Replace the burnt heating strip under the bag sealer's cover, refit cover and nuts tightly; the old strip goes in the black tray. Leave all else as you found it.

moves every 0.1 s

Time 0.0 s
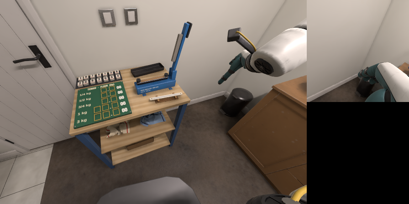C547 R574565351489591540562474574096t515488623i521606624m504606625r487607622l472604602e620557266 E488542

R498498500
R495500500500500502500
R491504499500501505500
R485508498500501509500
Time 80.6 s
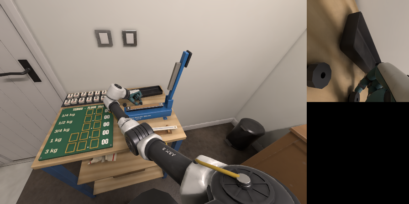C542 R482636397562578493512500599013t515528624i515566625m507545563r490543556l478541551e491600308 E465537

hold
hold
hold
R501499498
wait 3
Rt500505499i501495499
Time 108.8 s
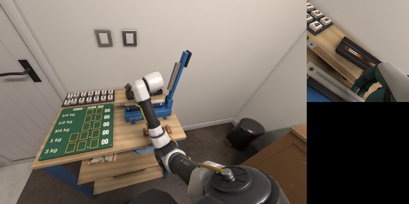C542 R492612374500600500475500597016t515531625i524563625m506562625r490541559l479541553e520622302 E465537

R500505497502499502500
R501506497
R500505498
R499504499
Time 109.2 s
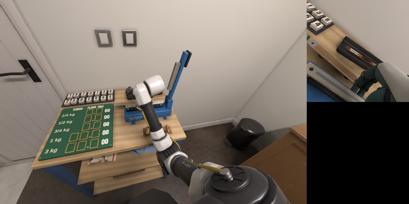C542 R492615374499600502475498597016t515531625i524563625m506562625r490541559l479541553e522624300 E465537

R499504499
hold
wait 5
R500497498
hold
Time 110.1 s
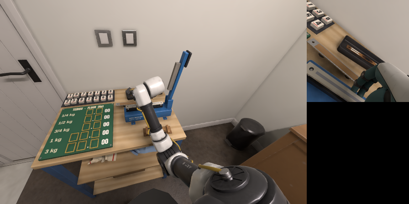C542 R492616374499600501475498597016t515531625i524563625m506562625r490541559l479541553e523624300 E465537

hold
hold
R500499499
R500501499
R500503499
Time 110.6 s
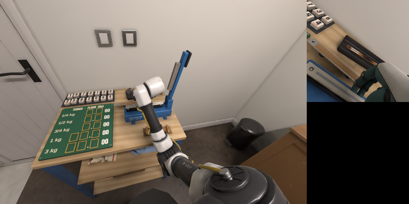C542 R492616374499600501475498597016t515531625i524563625m506562625r490541559l479541553e523624300 E465537

R500504498
R500505498
R500505498
R499504499
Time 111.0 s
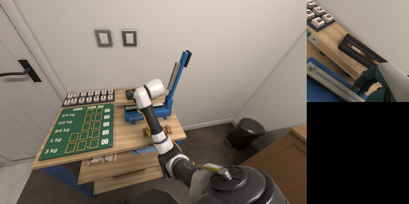C542 R492619374499600501475498597016t515531625i524563625m506562625r490541559l479541553e524626298 E465537

R499503499
R499502499
R500501499
hold
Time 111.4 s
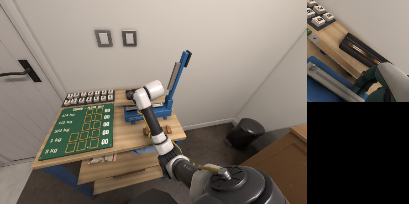C542 R492620374498600501475498597016t515531625i524563625m506562625r490541559l479541553e524626297 E465537

hold
hold
Rt501504499i500498499m500498499
Rt500501500i500499500m500499500
R500497498t500498500i500502500m500502500
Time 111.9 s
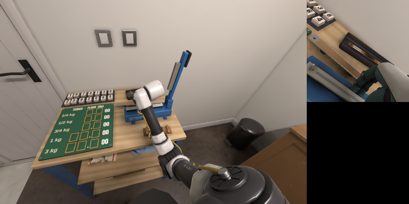C542 R492620374499600501475498597018t515530625i524563625m506563625r490541559l479541553e525626297 E465537

R499495498t500496500i500504500m500504500
R499492498t500491500i500510500m500510500r500500501l500500501
R499489500t500482500i500517500m500517500r500500503l500499503
R496487503499500500500t500485500r500500504l500499504
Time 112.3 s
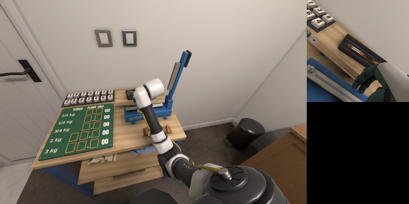C542 R492618374498600502475498597036t515522625i524573626m506572626r490541560l478540554e524625298 E465537

R491487508498501499500l501499504
R483489515497502499500r500500502l501499503
R477492522497503499500r500500502l500500502
R470497528497503499500l500500501
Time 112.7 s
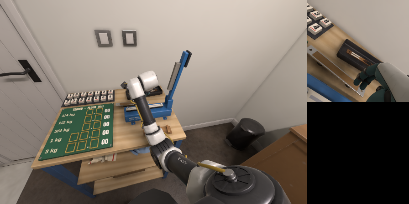C542 R485615381500600497477503597055t515512625i524581625m506581625r490541564l478539559e515619304 E465537

R466503530498503499500r500500502l500500501
R465510528500503499500r500499501
R469515524502503500500r500499501
R476520518503502500500
